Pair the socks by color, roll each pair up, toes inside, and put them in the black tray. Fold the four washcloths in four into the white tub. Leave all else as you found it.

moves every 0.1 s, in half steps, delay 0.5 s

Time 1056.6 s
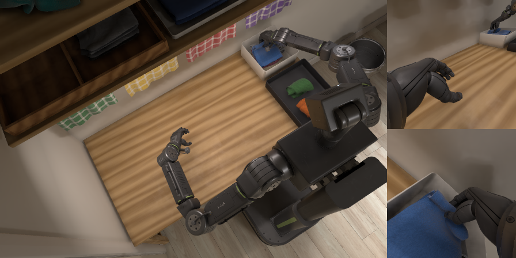C568 R561848508496600506448493585003t515534604i519550607m504550607r489542603l477542592e630784438 L464836374548584523527511404041t512488605i518434605m504433605r489432603l477432592e483797276

Rt498493500i500502498m500504498r500510499l499512500
R500500502t498497501i501497499m500499499r501506499l500507500
R502502502500500500500t497492501i501502499m500503499r501509499l500508500
Rt498494500r501504500l500505500
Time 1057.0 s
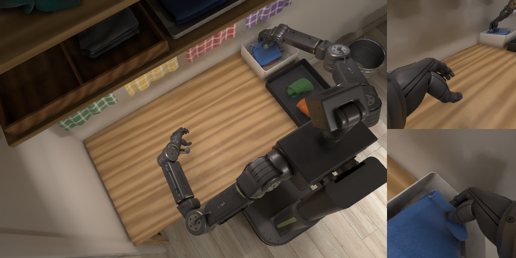C568 R560848509500600499448501585004t515534604i519550607m504549607r489542603l477542592e624783438 L464836374548584523527511404041t512488605i518434605m504433605r489432603l477432592e483797276

R502502500t498489500i500508499m500509499r500508500l500510500
R500502500498500500500t499495500i500503500m500502500r500501500l500503500
Rt499491499i500505500m500505500r500505500l500506500
R500500500t500490499i500505500m500505500r500506500l500506500
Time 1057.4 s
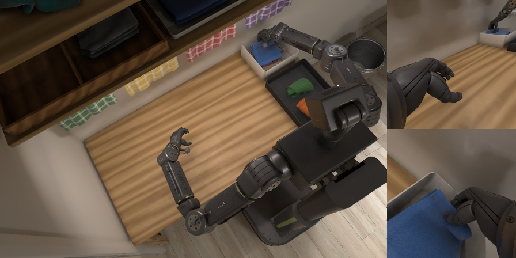C568 R560849510501600498448502585011t514528605i518552606m503552606r489551602l477551592e621783438 L464836374548584523527511404041t512488605i518434605m504433605r489432603l477432592e483797276

R502500500500500498500t500490499
R502500498
hold
R502498496t501500500r500499500l500499500
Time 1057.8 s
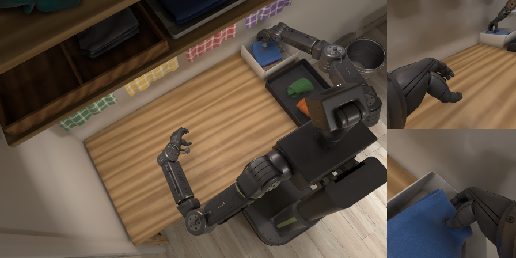C568 R559849510501600497448503585024t512520605i518557605m503557605r490557602l477558592e620783438 L464836374548584523527511404041t512488605i518434605m504433605r489432603l477432592e483797276

R502488498502500502500t501510500i500496500m500498500r500494500l500495500
R504474497t502517499i499493499m500496499
R505458493504500502500t502522496i499490498m500495499l500496500
R505448489506500503500t501514497m500495499r500497500l500496500
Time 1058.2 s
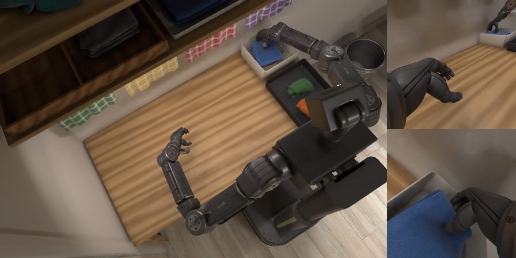C568 R559849511502600497447504585038t512511603i518562605m503562605r490563602l477564592e618783438 L464836374549584523527511404041t512488605i518434605m504433605r489432603l477432592e483797276

R508444483505500505500t500504500i500497500m500496500r500496500l500495500
R509442479505500505500t499497502r500495500l500495500
R511442475505500505500t499496502r500496500l500496500
R511444473505500505500t500497501m500499500r500496500l500497500e550476504
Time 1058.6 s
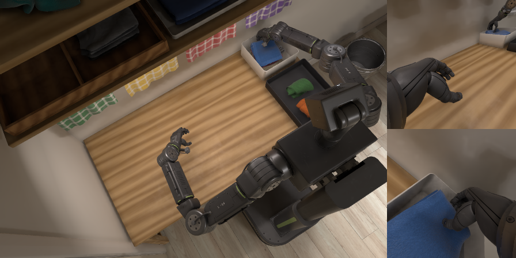C568 R559848511501600498448503585028t513519603i518559605m503561605r490558602l477561592e620783438 L464836374549584523527511404041t512488605i518434605m504433605r489432603l477432592e483797276

R512452471506500503500t500498501i500500501m500499501l500497500e546476502
R512458469506500503500t500498501r500498500
R509466473504500502500t500495501i500505501m500504501r500508500l500507500
R511476477t500491500i500509500m500508500r500511500l500509500
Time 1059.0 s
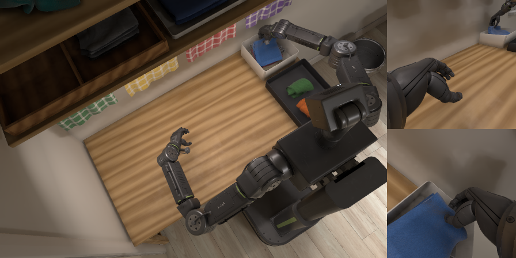C568 R560837508499600501448498585014t513528603i517553604m503555604r490553602l477554592e629780440 L464836374549584523527511404041t512488604i518434605m504433605r489432603l477432592e483797276

R511484477t500492500r500511500l500509500
R511488473l500507500
R515488464r500503500
R518486454
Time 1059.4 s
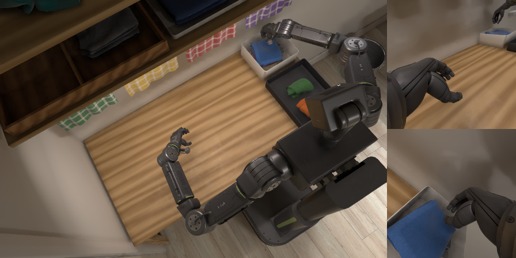C568 R562829503497600506448494585017t513525604i517554605m503555605r490550602l477551592e638776440 L464836374549584523527511404041t512488605i518434605m504433605r489432603l477432592e483797276

R518486452
R518486454
R515490464
R512492471
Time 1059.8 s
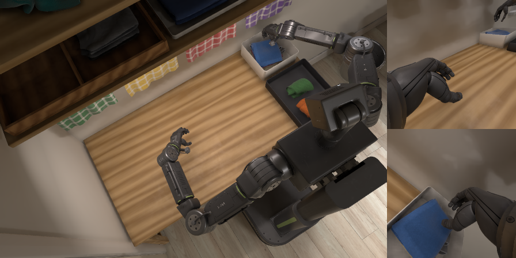C568 R563826500497600506448493585032t513517604i517562605m503562605r490562602l477562592e643775440 L464836374549584523527511404041t512488605i518434605m504433605r489432603l477432592e483797276

hold
hold
R502498496
hold
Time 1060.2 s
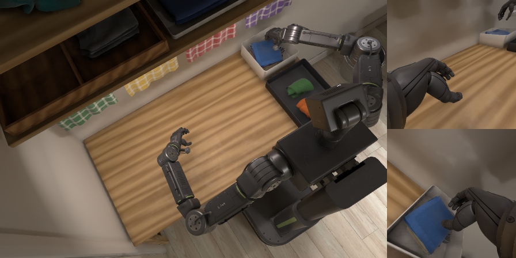C568 R567824491496600506448493585033t513516604i517562605m503562605r490563602l477564592e649774438 L464836374549584523527511404041t512488605i518434605m504433605r489432603l477432592e483797276

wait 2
R498498486t500497500i500503500m500503500r500503500l500503500 L503496494500500502500t500503500i500497500m500497500r500498500l500497500
R495496473502498500500t500492500i500508500m500508500r500508500l500509500 L503492488500500504500t500508500i500491500m500492500r500492500l500492500
R490492454502496500500t500487500i500513500m500513500r500513500l501510499 L504488482497500506500t500514500i500486500m500487500r500487500l500488498
R487490442500496500500t500483500i500516500m500516500r500516500l501512498 L505484476497500508500t500517500i500484500m500484500r500484499l500488496
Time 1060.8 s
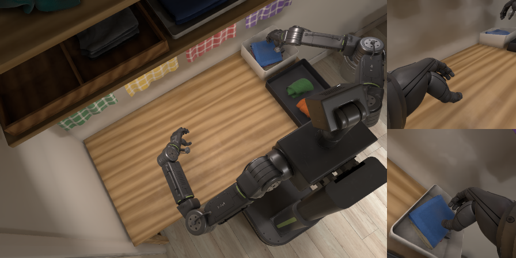C568 R568823489497600506448493585033t513516604i517562605m503562605r490563602l477564592e652774438 L464836374548584523527511404041t512488605i518434605m504433605r489432603l477432592e483797276

R484490436500494502500t500483500i500517500m500517500r500517500l500512496 L505482474497500508500t500515499m500485500r500485499l500489495
R482492435t500486499i500512499m500514500r500511500l500510496 L505482474499500508500i500493499l500493497
R482494435500494500500i500507499r500507500l499508496e496498501 L503482476499498508500i500496499l500496498
R480496435r500504500 L503482476499498508500
R480498435498494500500 L505480474497500510500
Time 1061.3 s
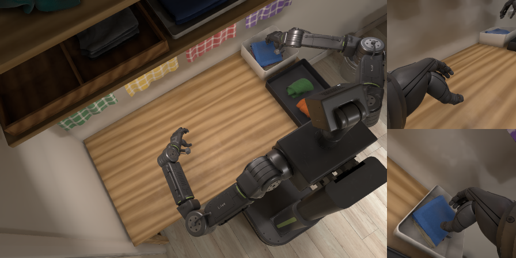C568 R567823485497600506447493584049t513509604i517570605m503570605r490571602l477572592e653774437 L464836373547585523527511404057t512495605i518425605m504425605r489425603l477423591e483795275

R478498435498494500500 L505482474497500510500
R478498435498492500500 L505482474497500510500
R476498435500492500500 L505482474497500508500
R476500435500494500500 L505482474497500508500
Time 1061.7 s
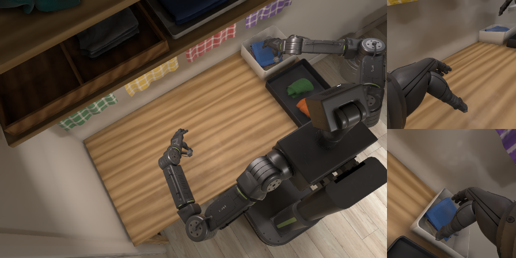C568 R564822474496600506445492583081t513491604i517588604m503589605r490588602l477586587e653774437 L465833369543588522527511404080t512510603i518412605m503411605r489410602l477413586e484792270

R476500437500494500500 L505482474497498508500
R475500440500494500500 L505482476499498508500
R478500447500494500500 L505484478499500508500
R481498455500494500500 L504488482499500506500
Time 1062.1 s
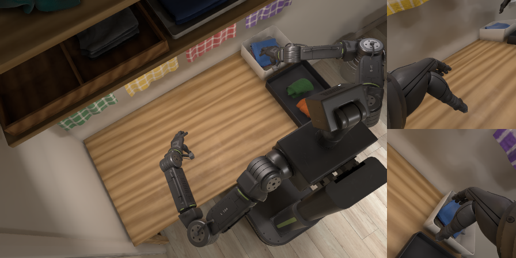C568 R560821463496600506442493581081t513490603i517589604m503590605r490590602l476588586e652775437 L465830364537590521527511404080t512510603i518411604m503411605r489410602l477412586e486790266

R488498466 L504490486
R492498481
hold
hold
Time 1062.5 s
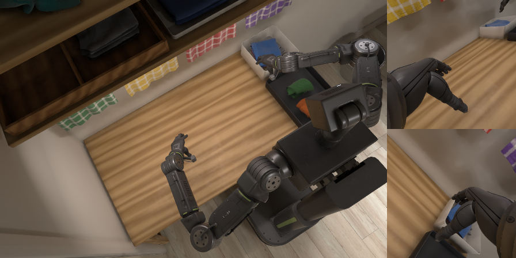C568 R555821451496600506439493579081t513490603i517589604m503590605r490590602l476588586e648777438 L465827360533592520528510404080t512510603i518411604m503411605r489410602l477412586e489789262

L502498498
hold
R504500500
R515500506500498502500e518490498 L502498498500502502500
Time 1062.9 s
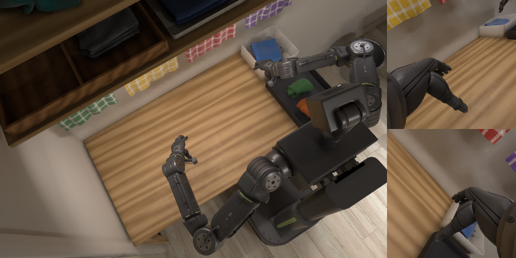C568 R552821445496600506437493577081t513490603i517589604m503590605r490590602l476588586e645779438 L466825358530593519527511404080t512510603i518411604m503411605r489410602l477412586e491789260

R530500516500496502500e535484494 L504498500500504502500
R551498528500492500500 L506498501500508500500
R566498536500490500500 L506498501500510500500
R573500541500490500500 L506498501500512500500
R573500545500490502500 L506498503500512500500
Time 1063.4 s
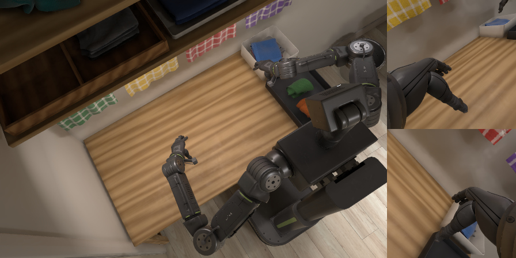C568 R552821445496600506436493577081t513490603i517589604m503590605r490590602l476588586e644779438 L466825357530593519527511404080t512510603i518411604m503411605r489410602l477412586e491789260

R573500545500490502500 L504500502500512500500
R571500545502490500500 L504500500500512500500
R571502545502490500500 L504498500500512500500
R571502545500490500500 L504498500500512500500
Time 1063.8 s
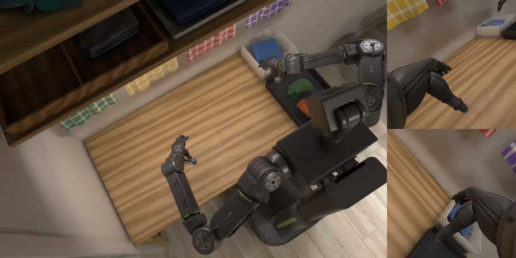C568 R561821450495600505433493574081t513490603i517589604m503590605r490590602l476588586e653776437 L466825358531593518523511403080t512510603i518411604m503411605r489410602l477412586e490789261

R571502545500490500500 L504498500500512500500e485488506
R571502545500490500500 L504498500500512500500
R569502547502490502500 L504500500500510500500
R569502547502490502500 L504498500500510500500
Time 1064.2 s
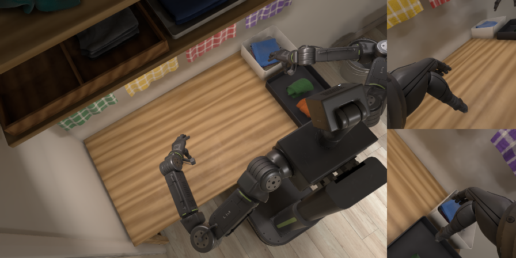C568 R573822459494600505428492569081t513490603i517589604m503590605r490590602l476588586e666771432 L467825358532593515515511402080t512510603i518411604m503411605r489410602l477412586e488788262

R567504547502490502500 L504500500500512500500
R567506547500492500500 L504498500500512500500
R565508548500492500500 L504498502500512502500
R564512550502492500500 L504498502500512500500
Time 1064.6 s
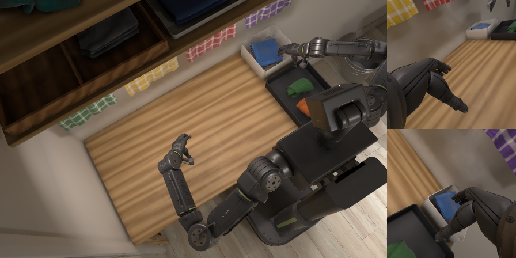C568 R585822467494600505424492565081t513490603i517589604m503590605r490590602l476588586e675767427 L467825358533593513508511401080t512510603i518411604m503411605r489410602l477412586e486787263

R562514552502490500500 L504500500500512500500
R562518552502490500500 L504500500500512500500
R562520554502490500500 L504498500500510500500
R560524554502492500500e489506511 L504498500500512500500
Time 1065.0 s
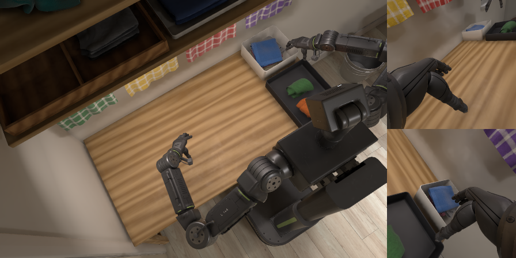C568 R596823476493600505421491560081t513490603i517589604m503590605r490590602l476588586e680765423 L468825359534593510501511401080t512510603i518411604m503411605r489410602l477412586e485786265

R558526556502492500500e484508514 L504498500500512500500
R556526555502492500500 L504500500500512500500
R552526553502490500500 L504500500500510500500
R549524546 L504498500500510500500
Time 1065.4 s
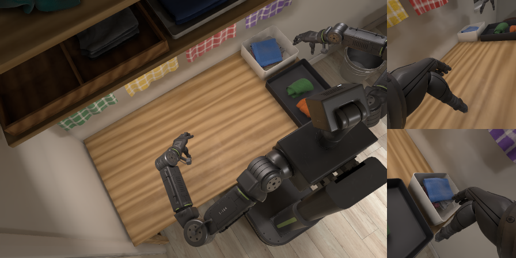C568 R607826485492600505417490555081t513490603i517589604m503590605r490590602l476588586e681764421 L468825359535593508494510401080t512510603i518411604m503411605r489410602l477412586e483785267

R539518539502494500500 L502498498500508500500
R529514528500496500500 L502498498
R516508516
R507504505500498500500 L500500498500502500500
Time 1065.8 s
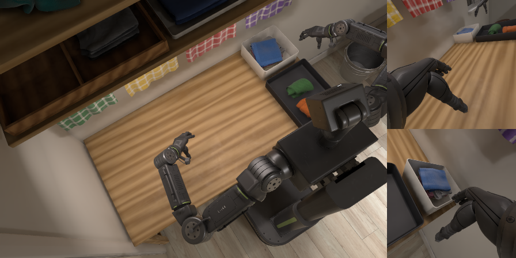C568 R616831495491599505415490551081t513490603i517589604m503590605r490590602l476588586e679766423 L469825360535593505487510401080t512510603i518411604m503411605r489410602l477412586e481784268

L500500498
hold
hold
R503488488
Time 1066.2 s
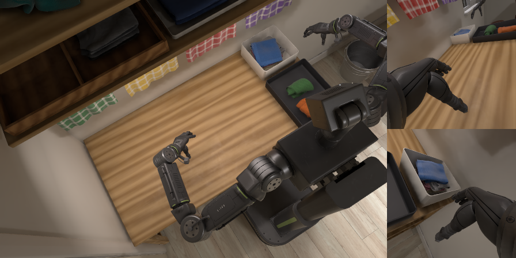C568 R623834502490599504413489548081t513490603i517589604m503590605r490590602l476588586e675770426 L469825360535593504483510402080t512510603i518411604m503411605r489410602l477412586e480783269

R507478479502502500500
R514464466
R518456456500504500500
R520450450
R519450448498504500500
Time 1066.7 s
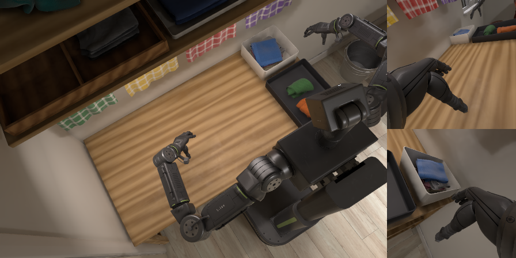C568 R623835503490599504412489547081t513490603i517589604m503590605r490590602l476588586e674770427 L469825360535593503482510402080t512510603i518411604m503411605r489410602l477412586e480783270

R519450448
R519450448500504500500
R518452452
R518456456500502502500
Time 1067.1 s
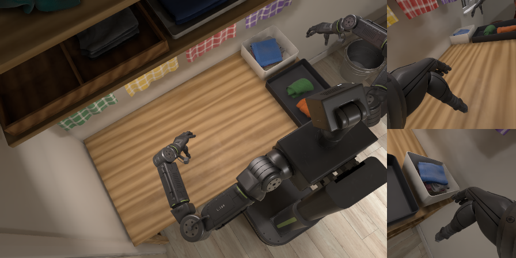C568 R625831499491599505413489548081t513490603i517589604m503590605r490590602l476588586e680766422 L469825360535593503482510402080t512510603i518411604m503411605r489410602l477412586e480783270

R515464464498502502500
R510474471
R506484483
R503492492500500500500
